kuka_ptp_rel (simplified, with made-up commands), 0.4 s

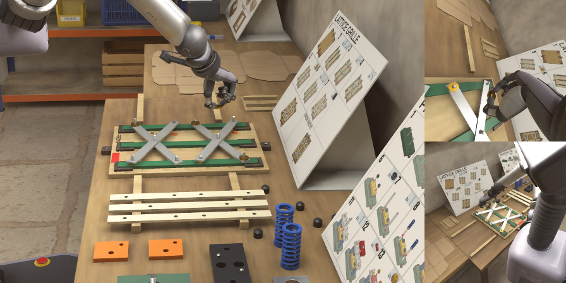R joints 158 49 -17 108 2 -14 -71, 461 -333 77, 1 0 -100, 91 41 1, 8, tips 15 24 91, 15 51 92, 6 38 53, -8 36 47. Torso joints 728. Base. Camera -46 -1701 628, 31 86 -40, 94 -33 1

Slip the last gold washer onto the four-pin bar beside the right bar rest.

PTP_REL {A1 10.04, A2 2.99, A3 -16.08, A4 -6.72, A5 4.75, A6 -20.58, A7 -26.30}
GRIP(0.0)
SET_thumb({thumb_x -0.7, thumb_y 1.2, thumb_z 0.2})
SET_index({index_x 0.0, index_y -1.2, index_z 0.2})
